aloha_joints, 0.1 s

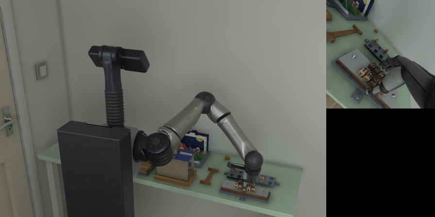R joints 119 19 -67 112 -78 77 52, 309 -461 44, 0 13 -99, 100 -4 0, 70, tips 13 -2 105, 18 80 105, 3 81 105, -10 81 102. Torso joints 706. Base. Camera -1073 -601 917, 87 32 -36, 34 -94 -1
[2.084, 0.327, -1.166, 1.963, -1.362, 1.350, 0.911, 0.87, 0.013, -0.002, 0.105, 0.018, 0.080, 0.105, 0.003, 0.081, 0.105, -0.010, 0.081, 0.102, 0.706, 0.000, 0.000, 0.000]

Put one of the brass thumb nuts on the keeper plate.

[2.125, 0.287, -1.226, 1.976, -1.410, 1.378, 0.957, 0.87, 0.013, -0.002, 0.105, 0.017, 0.080, 0.105, 0.003, 0.081, 0.105, -0.010, 0.082, 0.102, 0.706, 0.000, 0.000, 0.000]
